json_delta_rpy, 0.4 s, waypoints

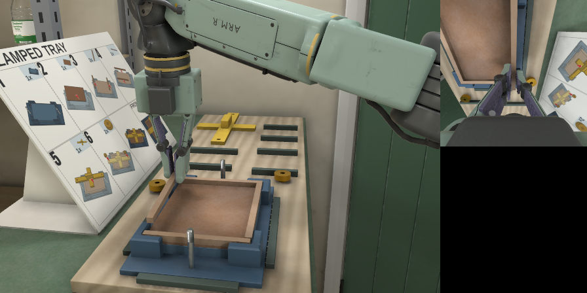R 794 -133 88, -2 -7 -100, 93 -36 0, 8. Base. Camera 839 457 326, -18 -93 -33, -98 20 -2

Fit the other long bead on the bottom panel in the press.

{"arm": {"position": {"x": 0.9, "y": 2.7, "z": -12.0}, "rotation": {"roll": -0.1, "pitch": 0.5, "yaw": 0.0}, "grip": 0.00}, "base": {"forward": -0.1, "left": 0.0, "turn_left": 0.0}}
